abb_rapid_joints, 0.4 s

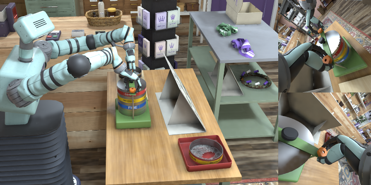R joints 130 47 -103 100 107 -88 124, 555 -68 1004, 0 -1 -100, 96 -29 0, 30, tips 11 18 105, 19 62 105, 3 61 105. L joints 82 53 -39 86 129 -97 2, 556 128 1004, 0 0 -100, -24 97 0, 31, tips 16 -17 105, 18 -61 105, 3 -61 105. Torso joints 168. Base. Camera 487 -1530 1847, 6 86 -51, 100 -7 -1
T_ROB_R: MoveAbsJ [129.5,47.3,-102.8,100.1,106.6,-87.8,123.8], vmax, fine, tool0;
T_ROB_R: g_MoveTo 30.4;
T_ROB_R: Set_thumb [11.2,18.2,104.6];
T_ROB_R: Set_index [18.5,61.5,105.4];
T_ROB_R: Set_middle [3.3,60.8,105.1];
T_ROB_L: MoveAbsJ [81.6,53.3,-39.4,86.4,128.6,-97.3,2.2], vmax, fine, tool0;
T_ROB_L: g_MoveTo 31.1;
T_ROB_L: Set_thumb [15.5,-17.1,104.7];
T_ROB_L: Set_index [17.9,-60.6,105.2];
T_ROB_L: Set_middle [3.1,-61.0,104.7];
Set_torso [168.2];
Set_base [0.0,0.0,0.0];

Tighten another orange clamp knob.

T_ROB_R: MoveAbsJ [127.7,49.5,-100.7,101.6,103.7,-85.0,117.7], vmax, fine, tool0;
T_ROB_R: g_MoveTo 36.7;
T_ROB_R: Set_thumb [12.3,14.2,104.6];
T_ROB_R: Set_index [18.0,64.2,105.4];
T_ROB_R: Set_middle [3.3,64.5,105.1];
T_ROB_L: MoveAbsJ [81.5,54.7,-40.2,89.2,124.7,-94.3,8.1], vmax, fine, tool0;
T_ROB_L: g_MoveTo 36.7;
T_ROB_L: Set_thumb [13.3,-13.8,103.8];
T_ROB_L: Set_index [17.9,-64.8,105.2];
T_ROB_L: Set_middle [3.1,-64.0,104.7];
Set_base [0.1,0.1,0.0];
